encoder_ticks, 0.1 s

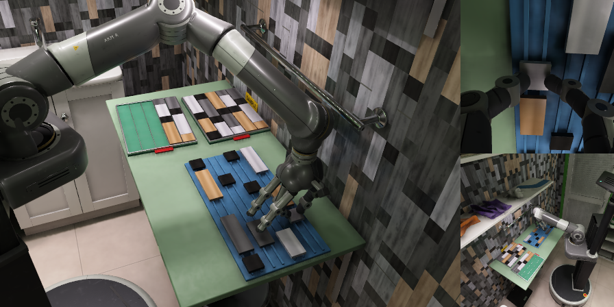R joints 9 70 -59 84 43 74 102, 518 -438 44, 0 0 -100, -92 38 0, 17, tips 0 -21 176, 30 115 165, 0 19 178, -30 111 167. Torso joints 823. Base. Camera -162 -827 818, 58 53 -62, 70 -72 3
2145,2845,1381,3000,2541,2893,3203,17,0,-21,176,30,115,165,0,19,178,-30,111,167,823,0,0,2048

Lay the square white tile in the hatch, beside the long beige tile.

2143,2839,1378,3003,2534,2897,3204,2,0,-9,172,30,107,170,0,1,171,-30,104,172,823,0,0,2048
